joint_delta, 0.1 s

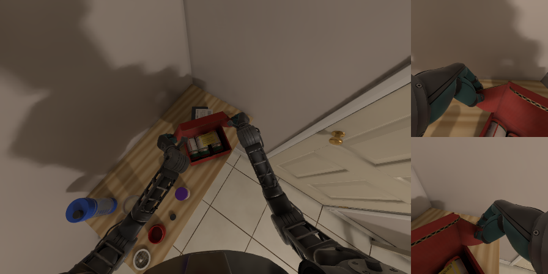R joints 3 11 -17 110 -10 -67 73, 561 -168 1029, 35 38 -86, 76 -65 2, 0, tips 15 38 124, 21 52 126, 4 53 125, -13 49 121. L joints 0 15 -36 117 -34 -87 112, 489 142 1033, 55 -22 -81, -40 -91 -2, 0, tips 15 -40 123, 22 -52 125, 5 -55 125, -12 -46 120. Torso joints 623. Base. Camera 217 -4 1681, 37 -3 -93, -7 -100 0

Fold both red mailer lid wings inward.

R485509467520454480588504t500496500i500503500m500504500r500504501 L494473463481427479588501t501497499i499503499m500502499r500499501 B500500500
